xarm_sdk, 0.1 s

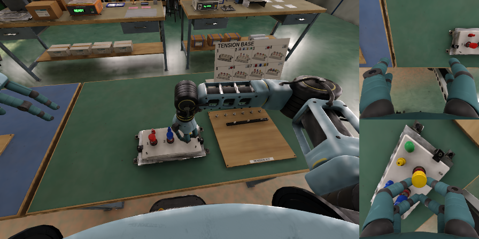R 378 -59 95, -1 0 -100, -82 -57 0, 19, tips 18 -17 130, 19 18 131, -19 5 126, -19 -5 127. L 378 363 310, 0 0 -100, 0 -100 0, 112, tips 19 66 131, 19 -66 131, -19 -66 131, -19 66 131. Base. Camera 124 -6 571, 58 -8 -81, -13 -99 0
right.set_servo_cartesian([378.0, -59.1, 94.6, 179.8, 0.2, -55.0])
right.set_gripper_position(148)
right.move_thumb(18.0, -17.4, 130.3)
right.move_index(18.6, 18.2, 130.7)
right.move_middle(-18.6, 4.7, 126.4)
right.move_ring(-18.6, -5.2, 126.6)
left.set_servo_cartesian([378.0, 363.3, 309.9, 180.0, 0.1, 0.0])
left.set_gripper_position(850)
left.move_thumb(18.6, 66.1, 131.0)
left.move_index(18.6, -66.1, 131.0)
left.move_middle(-18.6, -66.1, 131.0)
left.move_ring(-18.6, 66.1, 131.0)
base.move(0.0, 0.0, 0.0)

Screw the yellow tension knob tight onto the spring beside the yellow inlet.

right.set_servo_cartesian([391.2, -58.5, 95.1, 180.1, -0.1, -89.0])
right.set_gripper_position(33)
right.move_thumb(18.7, 7.6, 118.3)
right.move_index(18.6, -19.2, 108.5)
right.move_middle(-18.6, -18.4, 110.4)
right.move_ring(-18.6, 18.9, 110.5)
left.set_servo_cartesian([378.3, 362.5, 310.2, 180.0, 0.1, 0.0])
